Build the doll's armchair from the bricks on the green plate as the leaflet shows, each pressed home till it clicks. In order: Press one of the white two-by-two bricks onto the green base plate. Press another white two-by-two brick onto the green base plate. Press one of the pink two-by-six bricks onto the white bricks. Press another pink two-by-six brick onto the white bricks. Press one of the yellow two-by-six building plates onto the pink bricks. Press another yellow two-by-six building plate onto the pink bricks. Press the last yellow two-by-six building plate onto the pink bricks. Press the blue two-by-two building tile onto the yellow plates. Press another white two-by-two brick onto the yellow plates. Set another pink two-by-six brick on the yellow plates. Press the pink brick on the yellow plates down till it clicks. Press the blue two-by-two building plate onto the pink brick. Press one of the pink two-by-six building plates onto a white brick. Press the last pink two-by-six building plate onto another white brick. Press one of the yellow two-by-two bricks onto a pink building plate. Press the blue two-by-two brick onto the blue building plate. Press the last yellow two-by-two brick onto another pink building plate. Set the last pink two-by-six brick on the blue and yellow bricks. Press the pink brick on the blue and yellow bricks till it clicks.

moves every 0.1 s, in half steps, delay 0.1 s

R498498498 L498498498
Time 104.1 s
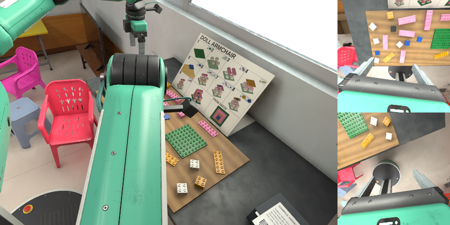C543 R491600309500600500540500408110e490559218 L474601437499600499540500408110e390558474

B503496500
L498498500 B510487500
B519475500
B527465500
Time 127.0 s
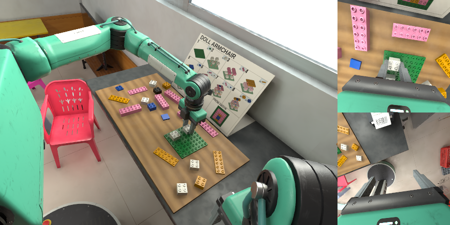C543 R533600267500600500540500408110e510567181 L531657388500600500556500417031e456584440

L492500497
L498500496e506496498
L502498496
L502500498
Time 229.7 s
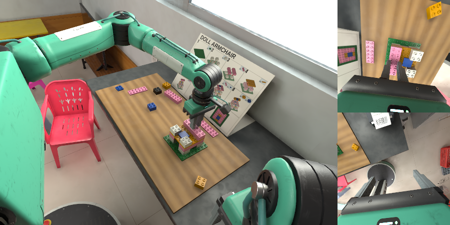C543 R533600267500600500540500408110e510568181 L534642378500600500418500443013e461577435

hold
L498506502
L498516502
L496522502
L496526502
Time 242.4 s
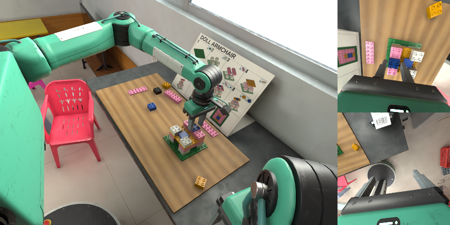C543 R533600267500600500540500408110e510569181 L535641378500600500417500444040e462577435

L539472537500498500500e511490487
L552504548e515510485
L558536554500496500500e524528478
L550558546e521538480
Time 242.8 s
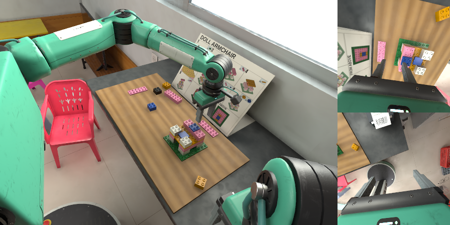C543 R533600267500600500540500408110e510569181 L544639386499600500418500443047e463574433

L539562535500498498500e521536480
L526554524e515534485
L515542517502498498500
L507522510
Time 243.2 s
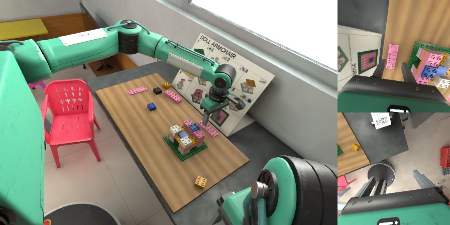C543 R534600267500600500540500408110e510568181 L552651393500600500419500442047e467582429

L500506504
hold
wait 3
L496498502
hold
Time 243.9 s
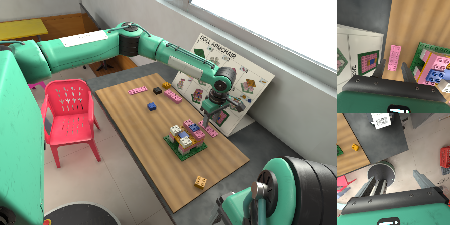C543 R533600267500600500540500408110e510568181 L553653394500600501419500441047e468584428

L496498502
hold
hold
L498518500
L498534500
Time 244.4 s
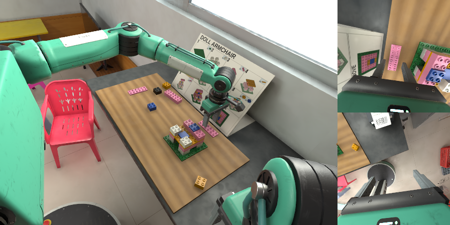C543 R533600267500600500540500408110e510568181 L553653394500600501419500441047e468583429

L498538500
L498528500
L496518500
L496508500
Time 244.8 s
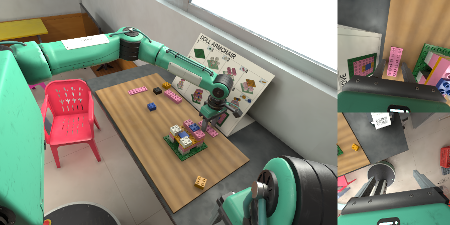C543 R534600267500600500540500408110e510568181 L553661394500600501419500441047e468588428

L498502500
hold
L498498500500500500460
L498498500500500500460
L496498500500500500460
